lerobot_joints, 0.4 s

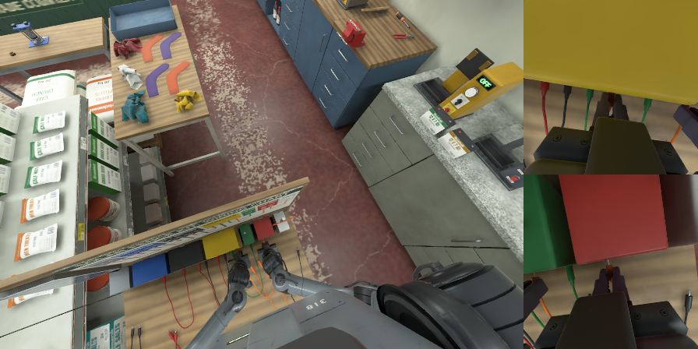R joints -19 6 -55 75 37 -39 24, 192 -33 65, 36 0 -93, 0 -100 0, 11. L joints -17 20 -58 83 31 -42 36, 194 109 65, 36 0 -93, -1 -100 0, 11. Torso joints 753. Base. Camera 213 -19 1060, 34 -12 -93, -33 -94 0
{"right_j1.pos": -18.6, "right_j2.pos": 6.2, "right_j3.pos": -54.7, "right_j4.pos": 75.3, "right_j5.pos": 37.4, "right_j6.pos": -39.0, "right_j7.pos": 23.7, "right_grip.pos": 12, "left_j1.pos": -16.8, "left_j2.pos": 20.3, "left_j3.pos": -58.4, "left_j4.pos": 83.0, "left_j5.pos": 30.9, "left_j6.pos": -41.6, "left_j7.pos": 35.6, "left_grip.pos": 11, "t1.pos": 752.6, "forward.pos": 0.0, "left.pos": 0.0, "turn_left.pos": 0.0}

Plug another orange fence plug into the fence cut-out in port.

{"right_j1.pos": -17.0, "right_j2.pos": 5.6, "right_j3.pos": -53.9, "right_j4.pos": 74.7, "right_j5.pos": 37.0, "right_j6.pos": -38.7, "right_j7.pos": 23.7, "right_grip.pos": 0, "left_j1.pos": -15.3, "left_j2.pos": 19.7, "left_j3.pos": -57.4, "left_j4.pos": 82.5, "left_j5.pos": 30.3, "left_j6.pos": -41.4, "left_j7.pos": 35.6, "left_grip.pos": 0, "t1.pos": 752.6, "forward.pos": -0.3, "left.pos": 0.0, "turn_left.pos": 0.0}
